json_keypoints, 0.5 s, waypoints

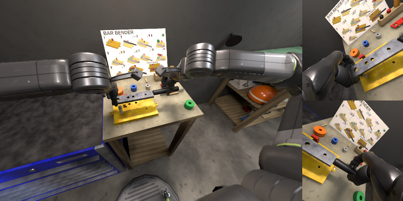R 460 -216 119, 4 0 -100, 100 -1 4, 18, tips 15 29 124, 24 62 126, 6 63 125, -10 43 56, -22 41 51. L 462 21 117, 4 0 -100, -100 0 -4, 35, tips 15 -20 124, 21 -70 126, 4 -70 125, -12 -64 122, -28 -66 109. Base. Head -17 40. Camera 137 -27 433, 64 -22 -73, -29 -96 4
{"right": {"points": [455.1, -216.5, 238.6, 441.0, -216.0, 117.9, 479.2, -216.3, 119.5], "thumb": [15.2, 29.4, 124.3], "index": [23.9, 62.4, 125.5], "middle": [6.2, 62.6, 125.4], "ring": [-10.1, 43.0, 56.0], "little": [-21.8, 41.4, 51.2]}, "left": {"points": [457.6, 20.9, 237.0, 434.8, 20.8, 116.0, 489.7, 20.7, 118.2], "thumb": [14.9, -20.0, 124.3], "index": [20.6, -69.6, 125.5], "middle": [3.9, -70.3, 125.1], "ring": [-12.3, -64.5, 121.6], "little": [-27.7, -66.4, 109.2]}, "base": [0.0, 0.0, 0.000], "head": [-0.300, 0.700]}

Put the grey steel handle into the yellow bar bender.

{"right": {"points": [445.2, -219.5, 226.7, 437.2, -219.3, 106.4, 461.2, -219.4, 107.2], "thumb": [17.3, 48.7, 118.3], "index": [22.0, 52.2, 122.3], "middle": [5.3, 52.4, 121.3], "ring": [-10.2, 43.3, 55.8], "little": [-21.1, 40.6, 52.1]}, "left": {"points": [447.5, 18.0, 224.7, 431.4, 17.9, 104.0, 472.1, 17.8, 105.5], "thumb": [16.2, -39.6, 119.8], "index": [20.2, -57.0, 122.5], "middle": [4.2, -63.8, 123.2], "ring": [-12.3, -65.1, 121.7], "little": [-27.6, -66.5, 109.2]}, "base": [0.0, -0.2, 0.000]}
